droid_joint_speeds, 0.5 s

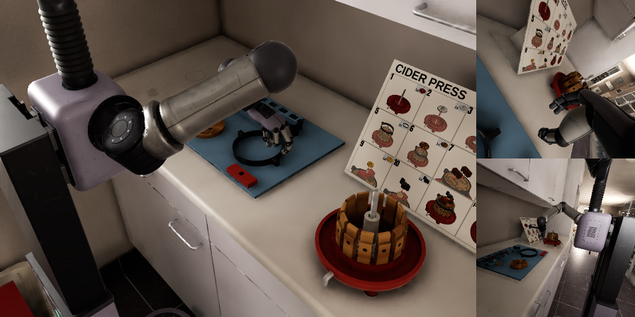R joints 122 31 50 120 -92 -99 159, 416 -160 113, 1 -11 -99, 17 -98 11, 36, tips 12 15 104, 20 63 106, 6 63 105, -9 34 55. Torso joints 841. Base. Camera -233 -891 868, 46 63 -63, 78 -63 -7

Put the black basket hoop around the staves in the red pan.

[-0.13, -0.97, -0.06, -0.85, 0.60, 0.12, 0.10, 0.55, 0.000, 0.000, 0.000, 0.000, 0.000, 0.000, 0.000, 0.000, 0.000, 0.000, 0.000, 0.000, 0.002, 0.000, 0.000, 0.000]
